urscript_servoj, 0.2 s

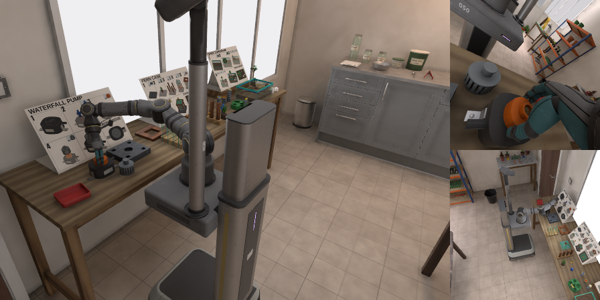R joints 22 79 77 61 -39 96 -108, 484 147 70, 0 0 -100, -82 57 0, 53, tips 12 5 105, 18 71 105, 3 71 105. Torso joints 514. Base. Camera -547 782 770, 46 -74 -49, -83 -55 6
servoj([0.3783, 1.3746, 1.3431, 1.0632, -0.6746, 1.6815, -1.8864])
rq_move(87)
set_thumb([0.012, 0.005, 0.105])
set_index([0.018, 0.071, 0.105])
set_middle([0.003, 0.071, 0.105])
set_torso([0.514])
set_base([0.000, 0.000, 0.0000])

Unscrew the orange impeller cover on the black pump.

servoj([0.4255, 1.3644, 1.3447, 1.1235, -0.6544, 1.6064, -1.7987])
rq_move(79)
set_thumb([0.012, 0.003, 0.105])
set_index([0.018, 0.072, 0.105])
set_middle([0.003, 0.072, 0.105])
set_base([0.000, 0.000, -0.0001])
